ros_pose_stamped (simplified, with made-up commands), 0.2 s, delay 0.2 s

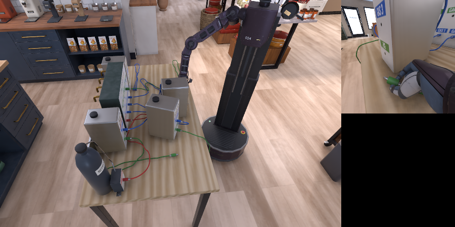R 396 -330 869, 23 61 -76, 95 -32 3, 4, tips 16 28 103, 14 51 103, 5 36 59, -8 34 53, -18 33 47. Base. Camera 1402 40 1830, -63 -31 -71, -44 90 0
pose: {position: {x: 0.3962, y: -0.3300, z: 0.8689}, orientation: {x: -0.760, y: -0.549, z: -0.292, w: 0.192}}
gripper: {position: 0.0035}
thumb: {thumb_x: 0.0161, thumb_y: 0.0277, thumb_z: 0.1030}
index: {index_x: 0.0136, index_y: 0.0513, index_z: 0.1031}
middle: {middle_x: 0.0052, middle_y: 0.0363, middle_z: 0.0592}
ring: {ring_x: -0.0084, ring_y: 0.0336, ring_z: 0.0530}
little: {little_x: -0.0179, little_y: 0.0333, little_z: 0.0475}
base: {forward: 0.0000, left: 0.0000, turn_left: 0.000}

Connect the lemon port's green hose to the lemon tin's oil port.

pose: {position: {x: 0.3960, y: -0.3297, z: 0.8908}, orientation: {x: -0.760, y: -0.549, z: -0.291, w: 0.192}}
gripper: {position: 0.0000}
thumb: {thumb_x: 0.0152, thumb_y: 0.0471, thumb_z: 0.0961}
index: {index_x: 0.0162, index_y: 0.0338, index_z: 0.0974}
middle: {middle_x: 0.0052, middle_y: 0.0364, middle_z: 0.0553}
ring: {ring_x: -0.0083, ring_y: 0.0335, ring_z: 0.0499}
little: {little_x: -0.0170, little_y: 0.0344, little_z: 0.0449}
base: {forward: 0.0000, left: -0.0001, turn_left: 0.000}
